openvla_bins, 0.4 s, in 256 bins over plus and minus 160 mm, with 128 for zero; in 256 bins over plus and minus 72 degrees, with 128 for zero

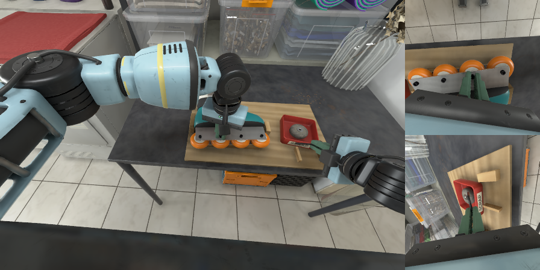R 341 31 474, 0 -28 96, -6 96 28, 4. L 58 -1 500, 0 59 81, -94 -29 21, 9. Base. Camera 1208, 0 -58 -81

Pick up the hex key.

109 106 123 97 128 134 0 128 128 128 128 179 198 0 128 128 128
